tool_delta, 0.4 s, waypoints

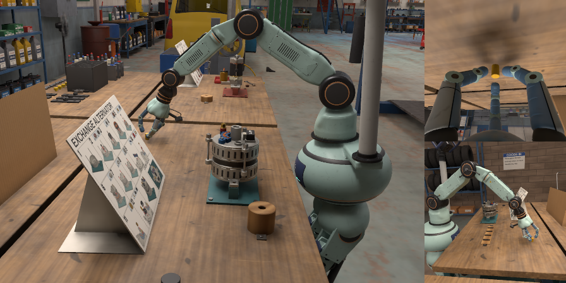R -243 504 1563, -42 90 10, -64 -21 -74, 30, tips 0 -23 146, 20 11 146, -20 12 146. Base. Camera 536, 1 32 95, 100 -3 0

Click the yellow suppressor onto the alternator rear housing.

R490506481525543500501t500501500i500500500m500500500
